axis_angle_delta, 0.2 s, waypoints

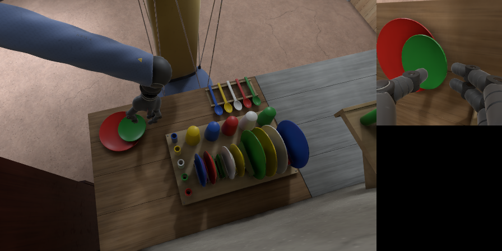R 549 -366 80, -1 -30 -95, 7 95 -30, 39, tips 0 -31 177, 15 30 178, -15 30 178. Base. Camera 984 -314 927, -37 14 -92, 33 94 1

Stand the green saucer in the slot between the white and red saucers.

position: 0.0 0.1 -0.2; rotation: 0.92 -0.39 0.02 0.4; gripper: 3.9; thumb: 0.0 0.0 0.0; index: 0.0 0.0 0.0; middle: 0.0 0.0 0.0
base: 0.0 0.0 0.0
